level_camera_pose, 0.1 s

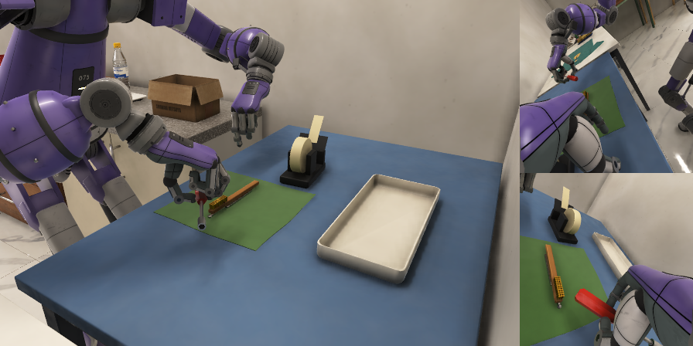R -97 326 591, 12 99 -2, 98 -11 17, 7, tips 18 31 107, 18 61 108, 7 45 63, -10 44 55. L -38 325 921, 0 100 0, 38 0 92, 24, tips 15 -19 124, 15 -74 125, 6 -44 74, -10 -40 66. Base. Camera 396, 0 42 91, 100 0 0
R476581398512599498598489517007t500500500i500500500m500500500r500500500 L490581480500600500538500592024t500500500i500500500m500500500r500500500 B500500500

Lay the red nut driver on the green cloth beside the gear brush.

R480583410515599495598485490000t500502499i501494497
